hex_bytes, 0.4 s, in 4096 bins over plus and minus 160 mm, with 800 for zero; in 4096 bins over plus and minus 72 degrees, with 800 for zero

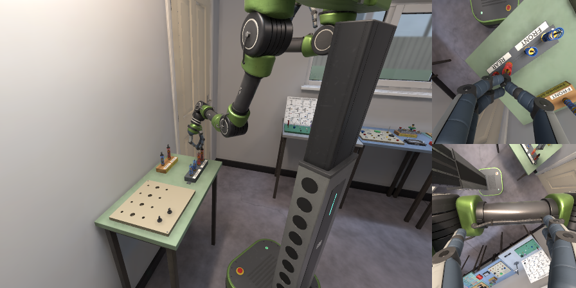R 401 -104 1110, 0 100 0, -63 0 78, 126, tips 0 -75 146, 12 74 147, -12 74 147. L -104 552 1125, 12 99 6, -87 14 -47, 0, tips 0 9 145, 12 -9 147, -12 -5 145. Base. Camera 1537, 1 43 90, 100 -2 0

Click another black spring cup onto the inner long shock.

80080080080080080000080080080080080080080080080081F8138808158037F4FFF800800800800800800800800800800800800
